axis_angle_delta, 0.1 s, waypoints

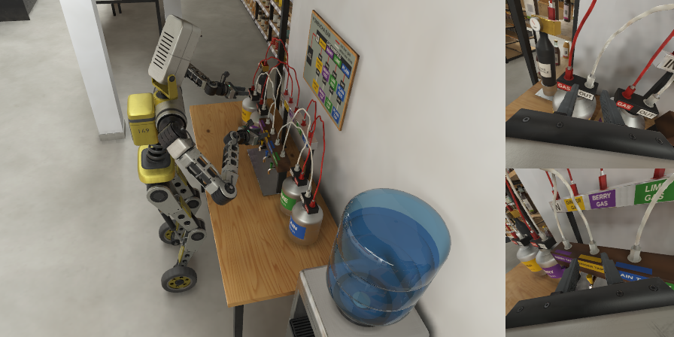R 474 -12 243, 81 51 -29, 53 -85 -1, 40. L 468 365 253, 93 21 -29, 22 -98 0, 40. Base. Camera 65 -1419 1321, 19 72 -67, 97 -22 4

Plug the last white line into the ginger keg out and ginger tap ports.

right position: -4.7 -0.2 0.7; rotation: -0.58 0.20 0.79 0.5
left position: -3.1 -0.1 0.7; rotation: 0.50 -0.69 0.52 0.2
base: 0.0 0.0 0.0
